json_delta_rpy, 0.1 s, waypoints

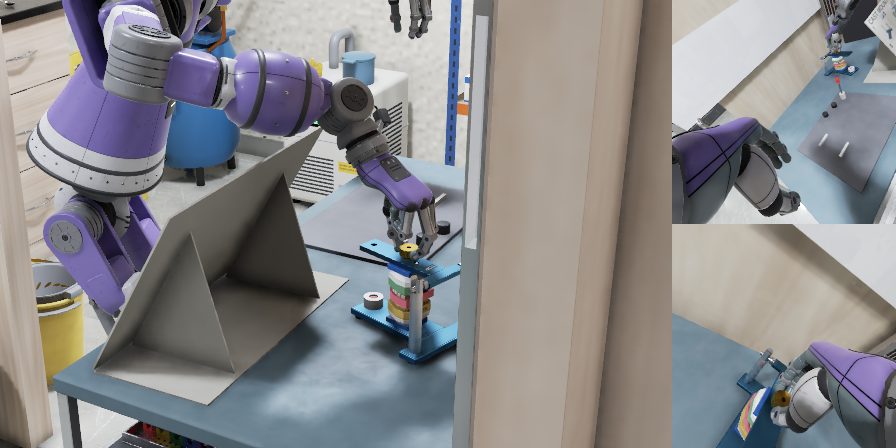R 523 -429 139, 3 0 -100, 84 -55 3, 18, tips 15 30 124, 23 63 125, 7 65 125, -10 43 56. L 447 265 292, 0 0 -100, -71 71 0, 39, tips 15 -20 124, 24 -73 125, 7 -74 126, -10 -41 66. Base. Camera 647 -1857 798, -15 90 -40, 99 16 0

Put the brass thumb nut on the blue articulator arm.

{"right": {"position": {"x": -0.3, "y": -0.9, "z": -2.3}, "rotation": {"roll": -0.6, "pitch": 0.3, "yaw": -28.0}, "grip": 0.03, "thumb": {"thumb_x": 1.0, "thumb_y": 10.0, "thumb_z": -2.0}, "index": {"index_x": 0.0, "index_y": -4.0, "index_z": -1.0}, "middle": {"middle_x": -1.0, "middle_y": -6.0, "middle_z": -2.0}, "ring": {"ring_x": 0.0, "ring_y": 0.1, "ring_z": 0.5}}, "left": {"position": {"x": 1.2, "y": 0.2, "z": 0.8}, "rotation": {"roll": 0.1, "pitch": 0.2, "yaw": 0.0}, "grip": 0.41, "thumb": {"thumb_x": 0.1, "thumb_y": 0.4, "thumb_z": 1.0}, "index": {"index_x": 0.1, "index_y": -0.7, "index_z": -0.2}, "middle": {"middle_x": -0.5, "middle_y": -0.5, "middle_z": 0.3}, "ring": {"ring_x": 0.0, "ring_y": 0.0, "ring_z": -0.8}}, "base": {"forward": 0.1, "left": 0.4, "turn_left": 0.0}}
